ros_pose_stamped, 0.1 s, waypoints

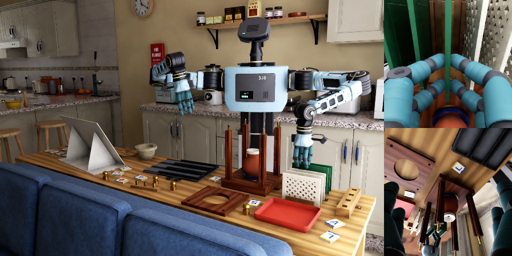R 409 -274 340, -3 21 -98, -99 -16 0, 112, tips 19 -66 131, 19 66 131, -19 66 131, -19 -66 131. L 430 220 121, 0 -1 -100, 94 -35 0, 0, tips 18 8 131, 19 -9 131, -19 -9 131, -19 8 131. Base. Camera 1811 119 556, -95 -25 -20, -25 97 -2
right_pose: {position: {x: 0.4095, y: -0.2739, z: 0.3402}, orientation: {x: -0.756, y: 0.646, z: 0.079, w: 0.068}}
right_gripper: {position: 0.1117}
right_thumb: {thumb_x: 0.0188, thumb_y: -0.0659, thumb_z: 0.1312}
right_index: {index_x: 0.0186, index_y: 0.0660, index_z: 0.1313}
right_middle: {middle_x: -0.0186, middle_y: 0.0664, middle_z: 0.1313}
right_ring: {ring_x: -0.0186, ring_y: -0.0662, ring_z: 0.1311}
left_pose: {position: {x: 0.4301, y: 0.2196, z: 0.1212}, orientation: {x: 0.822, y: 0.570, z: 0.000, w: 0.003}}
left_gripper: {position: 0.0004}
left_thumb: {thumb_x: 0.0184, thumb_y: 0.0078, thumb_z: 0.1306}
left_index: {index_x: 0.0186, index_y: -0.0088, index_z: 0.1308}
left_middle: {middle_x: -0.0186, middle_y: -0.0088, middle_z: 0.1308}
left_ring: {ring_x: -0.0186, ring_y: 0.0077, ring_z: 0.1309}
base: {forward: 0.0000, left: 0.0000, turn_left: 0.000}

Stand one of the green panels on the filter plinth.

right_pose: {position: {x: 0.4091, y: -0.2742, z: 0.3402}, orientation: {x: -0.753, y: 0.649, z: 0.080, w: 0.069}}
right_thumb: {thumb_x: 0.0188, thumb_y: -0.0659, thumb_z: 0.1313}
right_index: {index_x: 0.0186, index_y: 0.0659, index_z: 0.1314}
right_ring: {ring_x: -0.0186, ring_y: -0.0662, ring_z: 0.1312}
left_pose: {position: {x: 0.4297, y: 0.2191, z: 0.2245}, orientation: {x: 0.823, y: 0.568, z: -0.002, w: 0.000}}
left_gripper: {position: 0.0000}
left_thumb: {thumb_x: 0.0184, thumb_y: -0.0040, thumb_z: 0.1251}
left_index: {index_x: 0.0186, index_y: 0.0098, index_z: 0.1208}
left_middle: {middle_x: -0.0186, middle_y: 0.0105, middle_z: 0.1212}
left_ring: {ring_x: -0.0186, ring_y: -0.0099, ring_z: 0.1215}
base: {forward: 0.0002, left: 0.0003, turn_left: 0.000}
